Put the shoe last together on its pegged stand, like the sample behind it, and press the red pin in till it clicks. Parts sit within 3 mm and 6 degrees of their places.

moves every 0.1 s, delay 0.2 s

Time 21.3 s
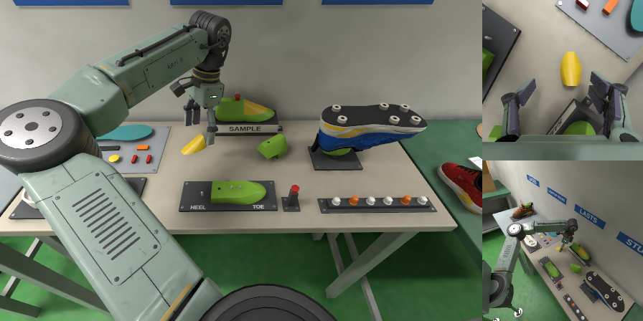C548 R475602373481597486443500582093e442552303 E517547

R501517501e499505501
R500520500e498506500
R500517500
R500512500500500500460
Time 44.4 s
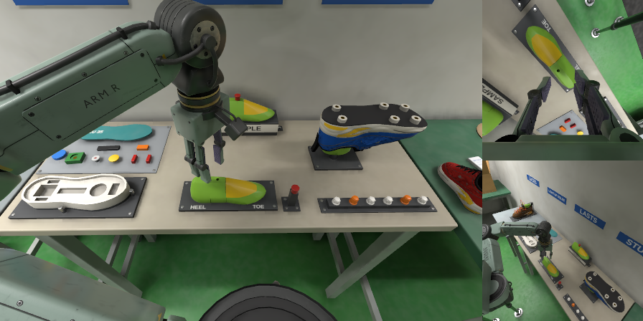C548 R488586328500600500434500425036e424549268 E517547

R513495499500520500500e504500513
R513496498500519500500e506489505
R514495498500519500500e506487504
R514496498500520500500e505495509
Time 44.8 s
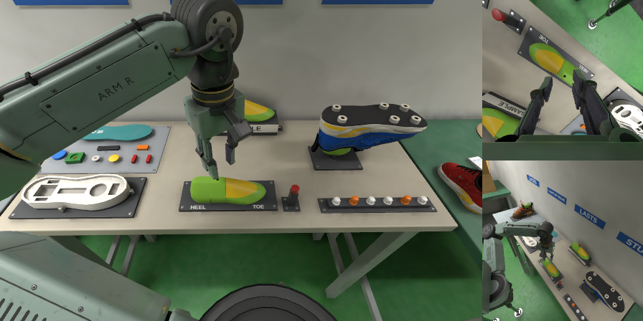C548 R493584328500600500417500444036e425550273 E517547

R514497499500520500500e504502514
R514497499500519500500
R514497499500519500500
R514497498499519500500
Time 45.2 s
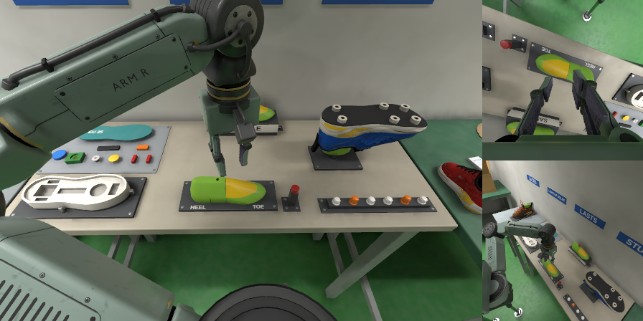C548 R499583327500600501404500471036e428547276 E517547

R514498498499519500500e505502514
R514498498500519500500e506491506
R514498498500519500500e507489505
R514498499500519500500e507495510
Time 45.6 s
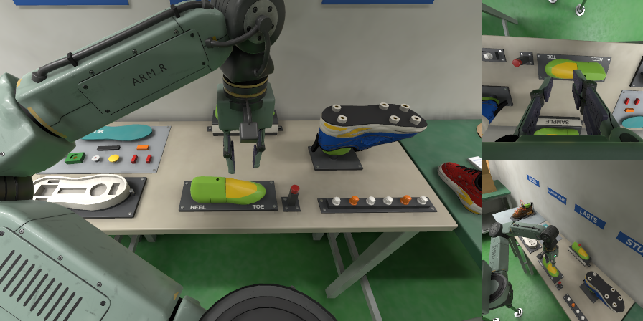C548 R505581326500600500400500499036e430548283 E517547

R514499499500519499500e506503514
R514499499500519499500
R514499498500520500500
R515499499500520500500
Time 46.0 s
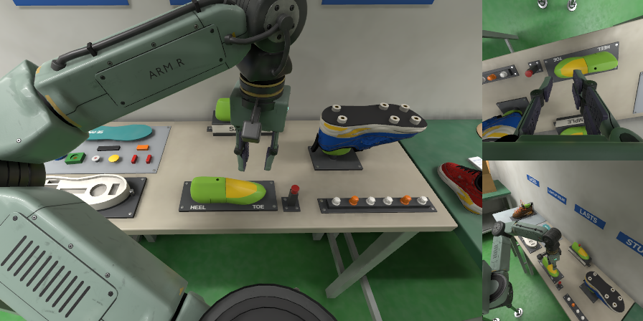C548 R511581326500600500405500530036e433547288 E517547

R515500499500520500500e508503515
R514500498500519500500e508492506
R514500498500519500500e508490505
R515501498500519500500e508496510
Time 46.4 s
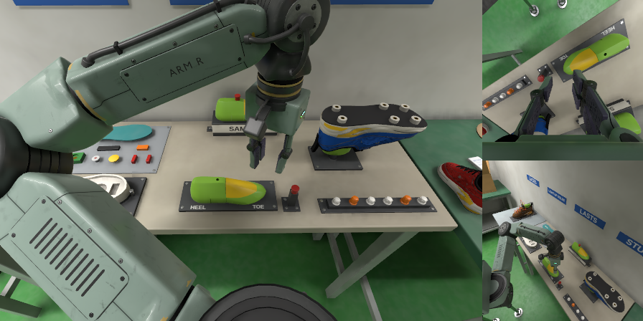C548 R517581325500600500417500556036e437547294 E517547

R514502499500519500500e508504515
R514503499500520500500e509508517
R514504498500519500500e509508516
R513505498500519500500e509508515
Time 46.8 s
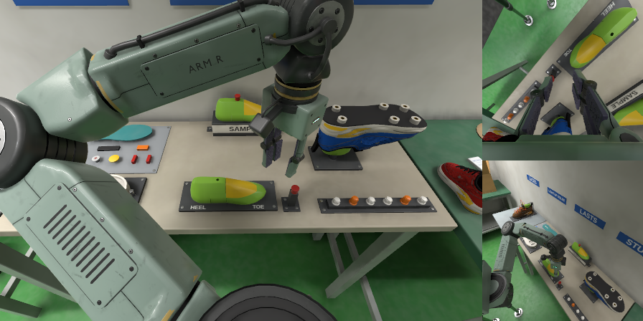C548 R523581324500600500434500575036e440546298 E517547

R513506499500520500500e507500509
R512508499500520499500e506495504
R511509499500519499500e505499505
R509511499500519500500
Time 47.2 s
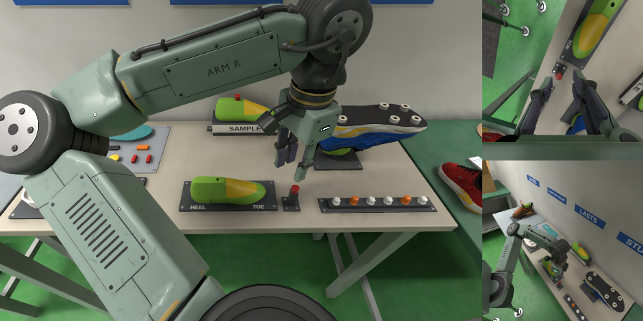C548 R528583324500600500458500591036e444548304 E517547

R507512499500519500500
R504514499500520500500e501503502
R502514500500518500500e498498497
R501513500500512500500e498500498
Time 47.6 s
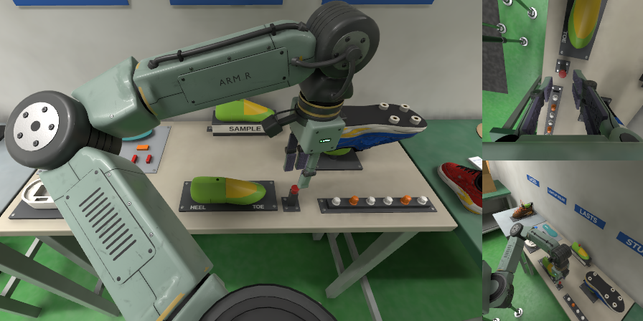C548 R532588323500600500485500599036e446551307 E517547

R501512500e498506501
R500507500
hold
hold
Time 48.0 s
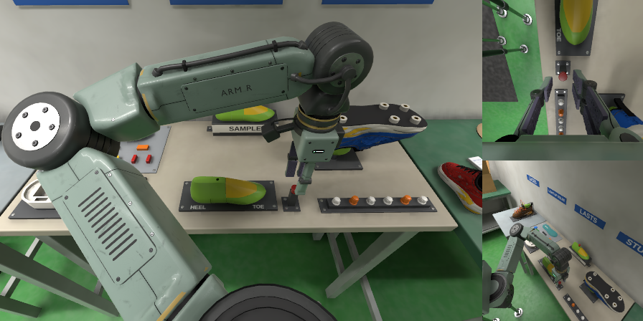C548 R532594323500600500499500600036e445551307 E517547

R500500500
R500501500
R499506500501500500500
R499511501
R499513500
R500511500500501500464
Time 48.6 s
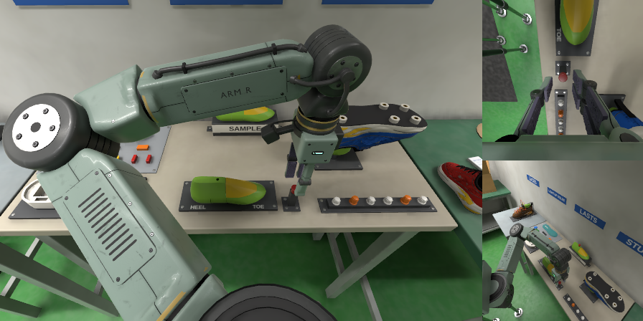C548 R532594323500600500499500600036e445552307 E517547

R500508500
R500505500
R500502500
hold
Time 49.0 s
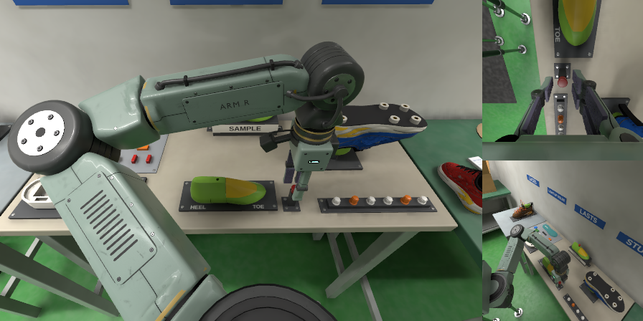C548 R532599323500600501500499600028e444555307 E517547

hold
hold
hold
hold
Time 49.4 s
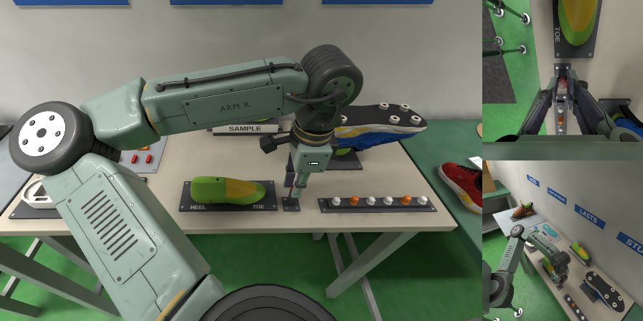C548 R532600323500600501500499600015e444555307 E517547

R500491500
R500480500
R500467500e505482497
R498458501e505479495
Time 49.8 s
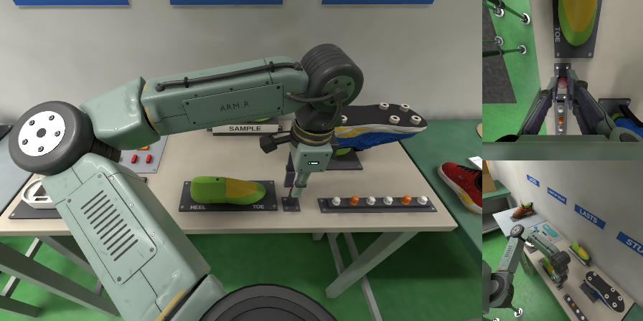C548 R532598323500600501500499600015e444554307 E517547

R488456502e499483490
R476461503499499500500e490490483
R461472505e479489468
R451482507e473494460
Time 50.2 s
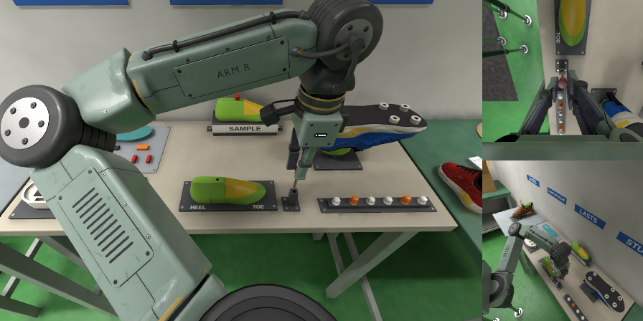C548 R530582324500600501500499600015e445547305 E517547

R446491507e472497455
R445497507e475496452
R448502507e480497456
R454506506e484506467
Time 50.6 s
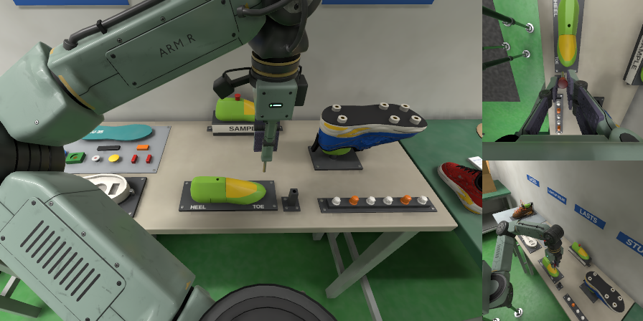C548 R511574326501600500499500600015e435545290 E517547

R464512505e488506474
R477517503499500500500e492501478
R488517502500500501500e496499486
R496514501e497503494
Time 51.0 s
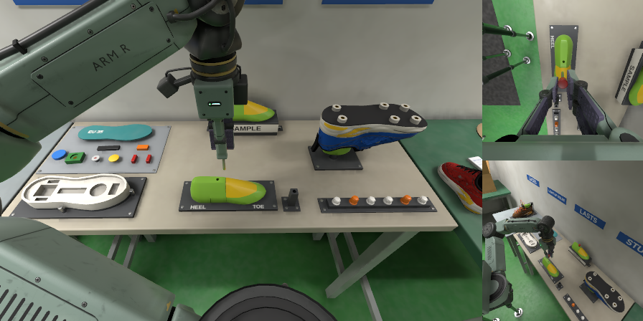C548 R492576329501600500499500600015e427546274 E517547

R500509500e498503498
R501505500
R501502500
hold
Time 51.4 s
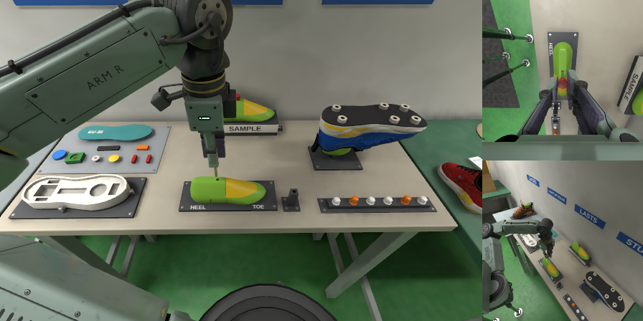C548 R489582329500600500499500600015e426547270 E517547

hold
hold
R501502500501500500500
R501504500
R501506499
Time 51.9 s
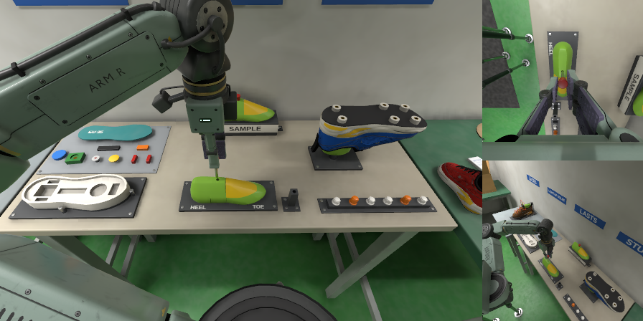C548 R489583329500600500499500600015e426547270 E517547

R500509500
R500514500
R500517500
R500519500
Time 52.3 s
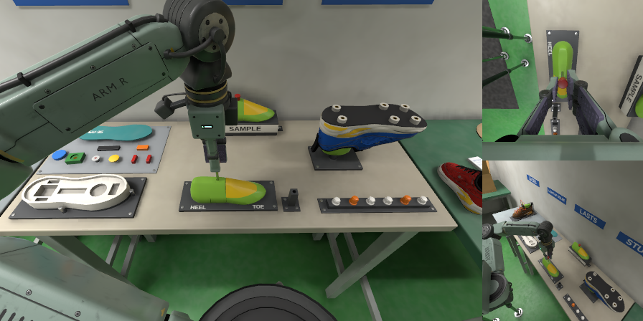C548 R489587329500600501499499600015e425549270 E517547

R500519500e497507498
R500520500e498506498
R500520500
R500517500500500500500
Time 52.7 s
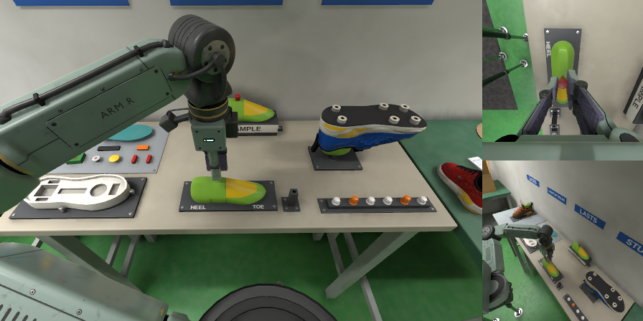C548 R489593329500600501499499600015e424552271 E517547

R500514500
R500511500
hold
hold
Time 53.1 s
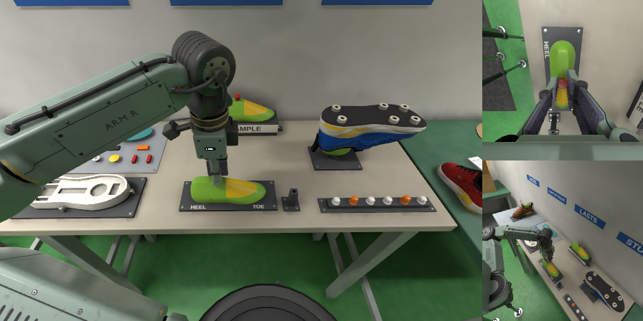C548 R489597330500600502499498600015e423554270 E517547

hold
R500504500
R500499500
R500497500
R500496500
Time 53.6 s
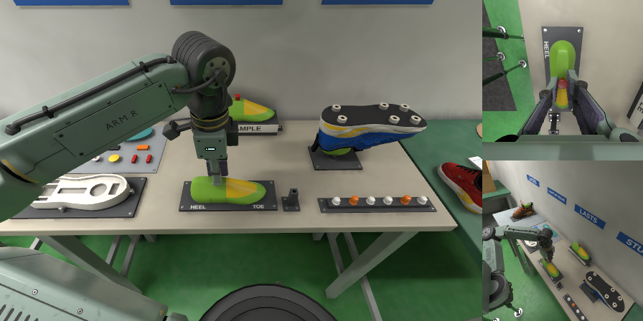C548 R489597329500600501499499600015e423554270 E517547

hold
hold
hold
R500502500
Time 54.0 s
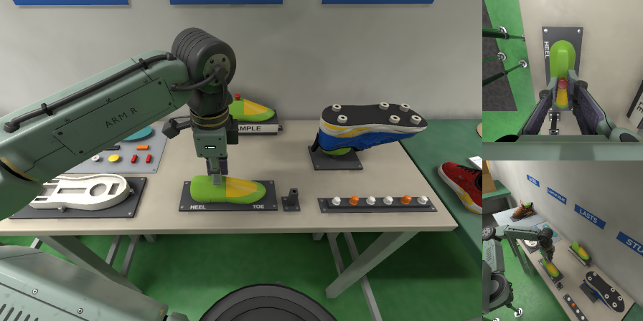C548 R489596329500600501499499600015e423554270 E517547

R500504499
hold
R499501500500500500521
hold
hold
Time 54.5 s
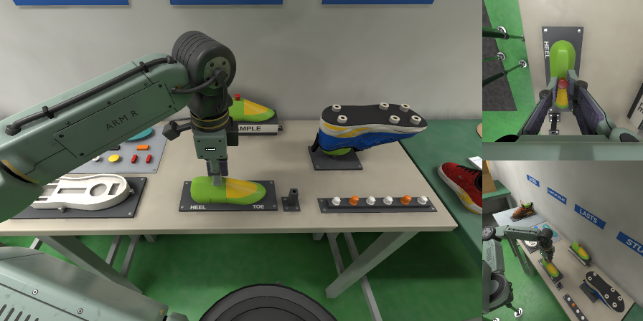C548 R489597329500600501499499600015e423554270 E517547

R500501500
hold
hold
R500499500500500500512
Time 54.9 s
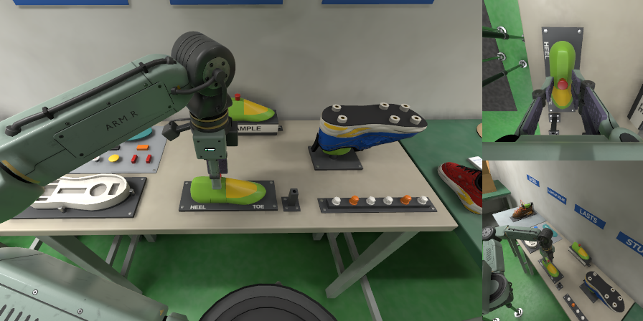C548 R489597329500600501499499600035e423555270 E517547

R500491500e502493499
R500482500500500500524e503489499
R500471500e505484500
R500462500500500500523e506482501
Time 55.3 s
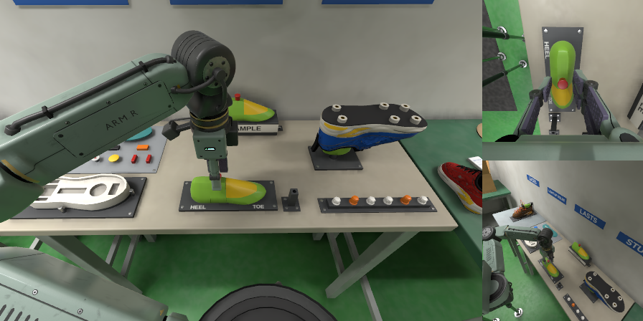C548 R489596329500600501499499600042e423554270 E517547

R500459500e508480501
R500462500e508482502
R501471500e507486502
R501479500
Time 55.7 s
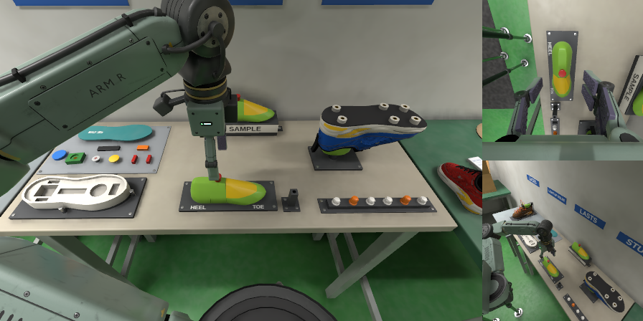C548 R489579329500600501499499600072e426545270 E517547

R500490500
hold
hold
R500500500
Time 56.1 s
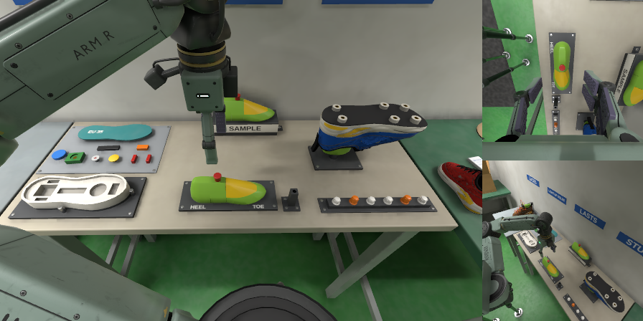C548 R489572329500600501499499600072e428542271 E517547

hold
hold
hold
hold
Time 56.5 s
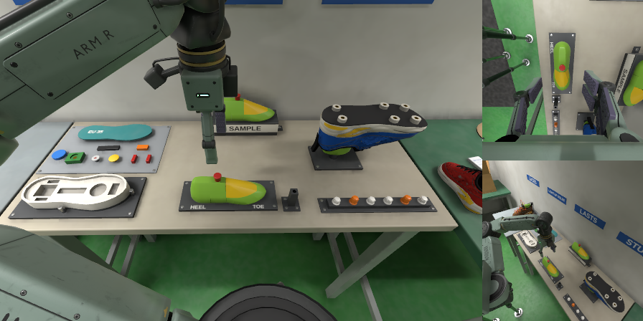C548 R489572329500600501499499600072e428542271 E517547

hold
hold
hold
hold
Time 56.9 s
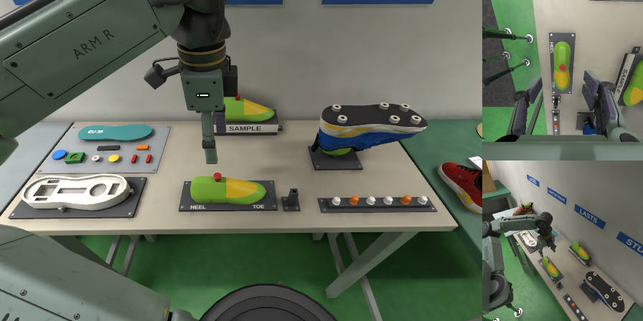C548 R489572329500600501499499600072e428542271 E517547

done
